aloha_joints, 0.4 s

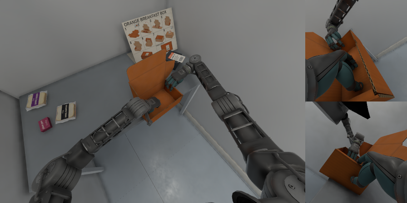R joints 52 32 -25 36 107 -110 -106, 568 -312 853, -7 56 -83, -20 81 56, 11, tips 19 33 123, 30 58 124, 4 60 124, -12 63 121. L joints 56 10 -76 90 46 -59 3, 490 -149 818, 15 4 -99, -33 94 -2, 52, tips 15 -13 124, 21 -80 126, 4 -79 125, -12 -80 122. Torso joints 288. Base. Camera 221 -27 1435, 45 -20 -87, -41 -91 0
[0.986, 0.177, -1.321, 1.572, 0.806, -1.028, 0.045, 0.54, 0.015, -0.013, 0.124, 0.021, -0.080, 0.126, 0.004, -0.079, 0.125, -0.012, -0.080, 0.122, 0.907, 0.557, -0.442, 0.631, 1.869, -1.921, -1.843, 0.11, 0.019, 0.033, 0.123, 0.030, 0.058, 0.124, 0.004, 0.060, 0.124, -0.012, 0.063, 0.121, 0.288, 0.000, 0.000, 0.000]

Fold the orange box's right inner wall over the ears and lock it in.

[0.983, 0.167, -1.338, 1.551, 0.805, -1.044, 0.042, 0.56, 0.015, -0.014, 0.125, 0.023, -0.086, 0.126, 0.004, -0.079, 0.125, -0.012, -0.080, 0.121, 0.908, 0.558, -0.436, 0.621, 1.879, -1.936, -1.850, 0.00, 0.017, 0.065, 0.108, 0.020, 0.036, 0.113, 0.005, 0.052, 0.120, -0.012, 0.058, 0.119, 0.287, 0.000, 0.000, 0.000]
